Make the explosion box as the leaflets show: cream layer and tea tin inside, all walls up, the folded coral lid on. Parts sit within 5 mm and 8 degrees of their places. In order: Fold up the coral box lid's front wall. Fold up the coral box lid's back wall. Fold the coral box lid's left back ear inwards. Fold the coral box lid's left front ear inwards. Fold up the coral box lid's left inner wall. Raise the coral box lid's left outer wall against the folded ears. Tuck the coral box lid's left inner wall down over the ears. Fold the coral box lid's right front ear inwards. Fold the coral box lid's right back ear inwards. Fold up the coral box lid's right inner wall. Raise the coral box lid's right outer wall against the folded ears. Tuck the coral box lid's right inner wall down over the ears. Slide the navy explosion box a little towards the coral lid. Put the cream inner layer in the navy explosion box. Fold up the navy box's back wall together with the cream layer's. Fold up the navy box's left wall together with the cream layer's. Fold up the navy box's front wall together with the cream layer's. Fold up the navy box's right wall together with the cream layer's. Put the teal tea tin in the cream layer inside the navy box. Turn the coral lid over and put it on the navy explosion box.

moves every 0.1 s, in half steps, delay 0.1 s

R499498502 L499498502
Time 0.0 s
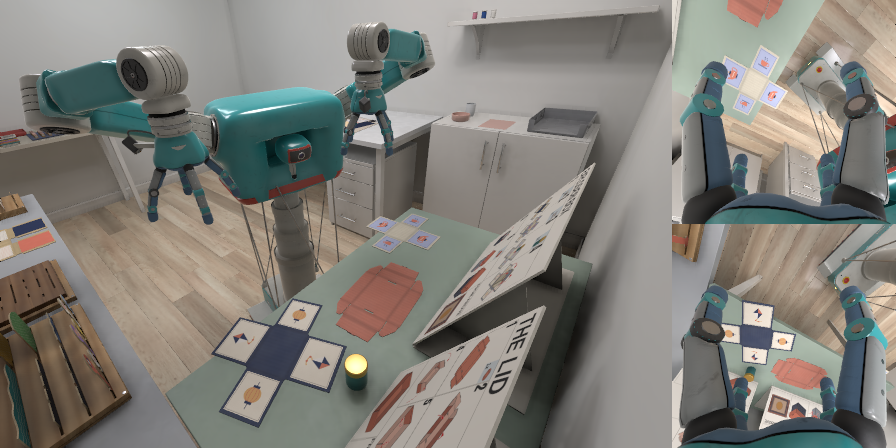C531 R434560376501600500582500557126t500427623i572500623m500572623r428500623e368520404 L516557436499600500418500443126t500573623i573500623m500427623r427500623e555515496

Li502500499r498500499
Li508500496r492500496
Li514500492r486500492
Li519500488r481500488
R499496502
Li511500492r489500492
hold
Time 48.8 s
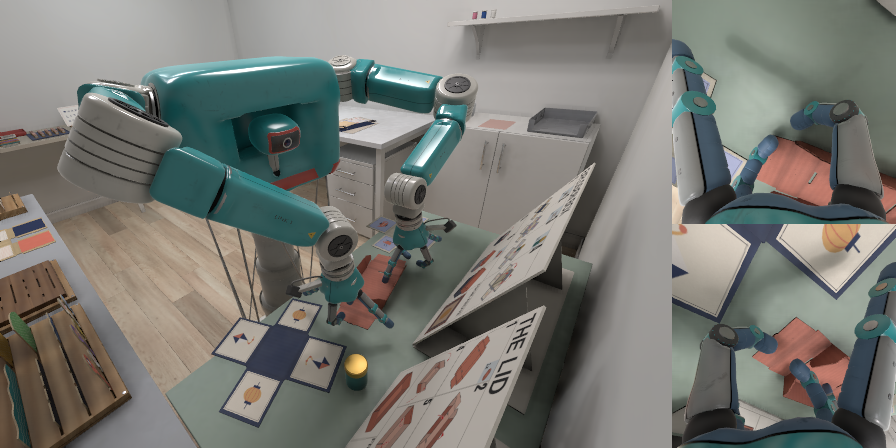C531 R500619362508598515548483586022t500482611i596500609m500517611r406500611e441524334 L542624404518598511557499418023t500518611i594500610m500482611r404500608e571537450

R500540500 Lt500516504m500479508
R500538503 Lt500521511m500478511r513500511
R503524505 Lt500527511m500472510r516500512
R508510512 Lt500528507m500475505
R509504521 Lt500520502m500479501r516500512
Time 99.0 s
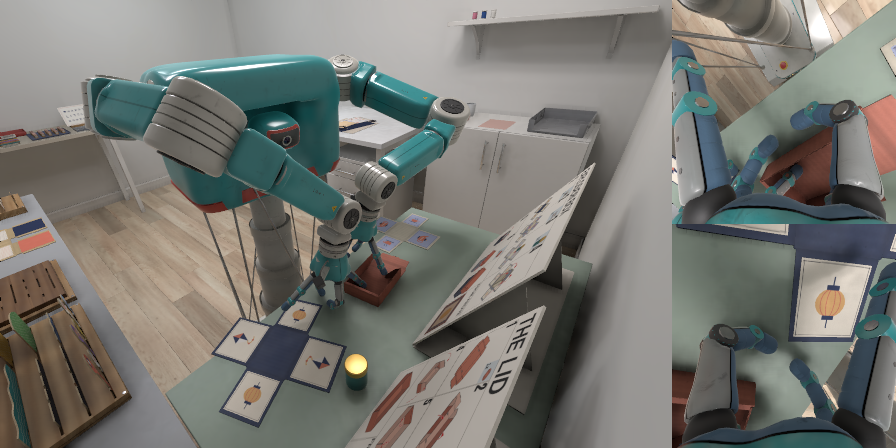C531 R489624375482598490450500587022t500482611i596500609m500517611r400500605e457522347 L503614409473596512558506581021t500518611i593500611m500483611r405500609e570546452

R494512498 L572488501484498463500
L584500487478498455500
Rr523500516 L585500477473500454500
R491512498r524500516 L584498471472500456500
L576504472474500460500e504482501
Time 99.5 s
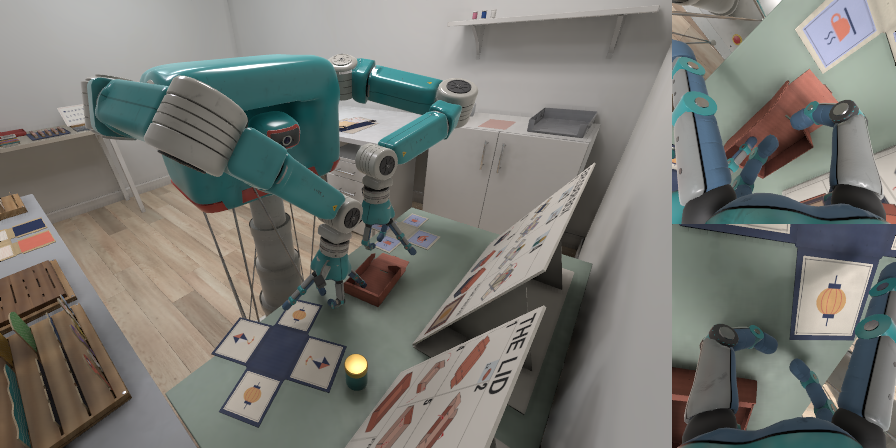C531 R489623375482598490450500587022t500482611i596500609m500517611r402500606e457522347 L524612406509599493558500582021t500518611i593500611m500483611r404500609e573538455

Rr524500517 L545530483484500476500r499500499e497508497
Rr524500517 L522548490
Rr525500517 L529534478
L542508462
R493514496r525500516 L534496453i502500498
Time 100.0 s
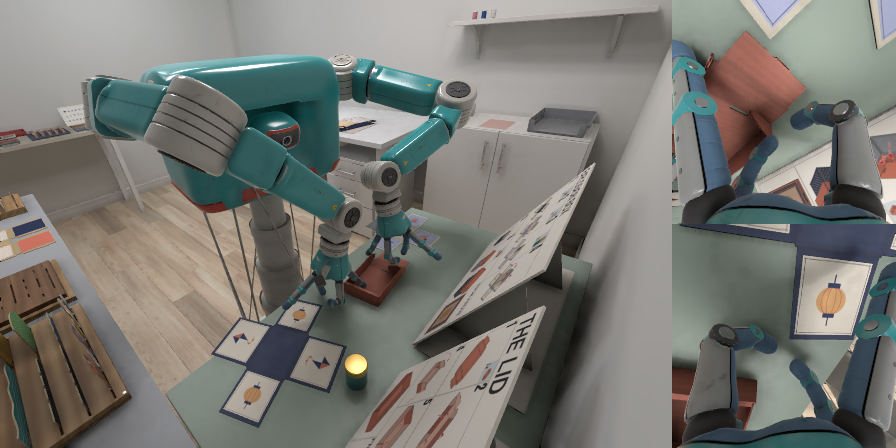C531 R489623375482598490450500587022t500482611i596500609m500517611r403500608e457522347 L536619400524596483558500582021t500518611i594500611m500483611r405500610e573540455

Rr525500516 L517496452i502500498
R491514498 L499500457496500502500
L487502466495500503500i503500497
L478504476493500505500
L476504485495500503500
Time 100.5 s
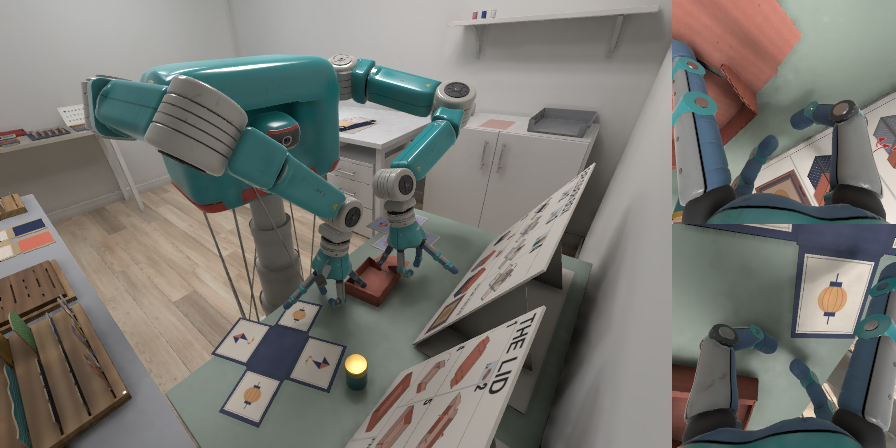C531 R489623375483598490450500587022t500482611i596500609m500517611r404500609e457522347 L538619389522596481558503582021t500518611i593500611m500483611r405500610e570541450

R490514497 L485502493i504500496
L497498495499500502500
L504494485497500503500i505500495
L509486476
L517460489500500500500i504500497
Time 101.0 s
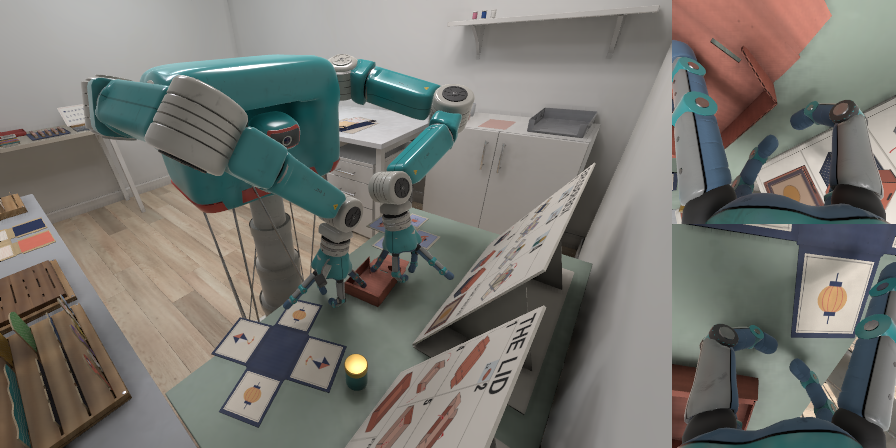C531 R490623375483598490450500587022t500482611i596500609m500517611r404500609e457522347 L536619385520596478558506581021t500518611i594500611m500483611r405500610e569542448

L518442513504500501500
L493466549507502516500
Rr523500514 L467502574507504532500i501500499e531500560
L465520585509504536500e530510570
L479524584507502532500e526514574
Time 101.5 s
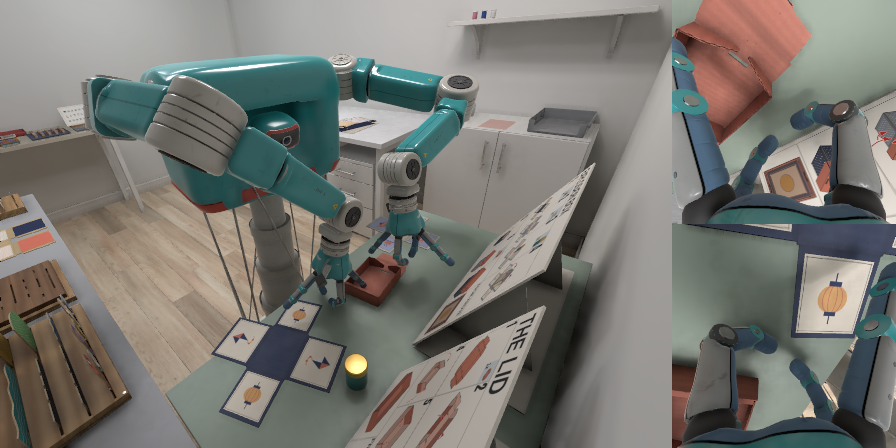C531 R490623375483598490450500587022t500482611i596500609m500517611r404500609e457522348 L533613396505598483558512581021t500518611i597500608m500483611r405500610e576538460

R490514497 L503528581505502522500e524510577
L519528574503502513500
Rr524500515 L515516544
hold
Rr522500514 L501498498
